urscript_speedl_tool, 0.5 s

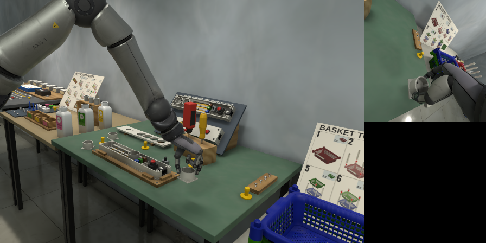R 37 331 701, -2 100 1, 100 2 0, 25, tips 13 12 104, 12 62 105, 6 38 53, -9 36 47. Base. Camera 433, 1 26 97, 100 -5 0

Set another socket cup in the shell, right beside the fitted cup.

speedl(in_tool([0.199, -0.165, 0.003, 0.05, -0.01, -0.01]), a=5)
rq_move(223)
set_thumb([0.000, 0.000, 0.000])
set_index([0.000, 0.000, 0.000])
set_middle([0.000, 0.000, 0.000])
set_ring([0.000, 0.000, 0.000])
set_base([0.000, 0.000, 0.000])
